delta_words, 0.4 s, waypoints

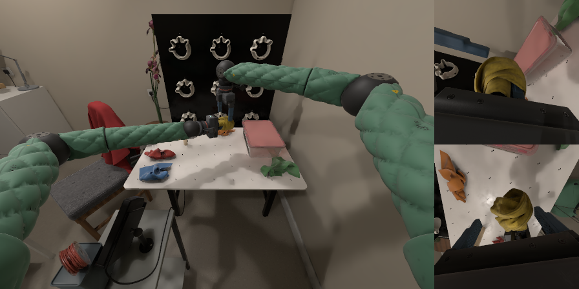R 41 364 756, 0 100 0, 43 0 -91, 108. L 62 416 740, 90 9 42, -3 99 -13, 9. Base. Head 2 36. Camera 637, 0 60 80, 100 0 0

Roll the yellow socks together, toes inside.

R left 2 down 30 near 4 tipaway 0 L right 1 tipaway 0 open 1 B500500500 E496495
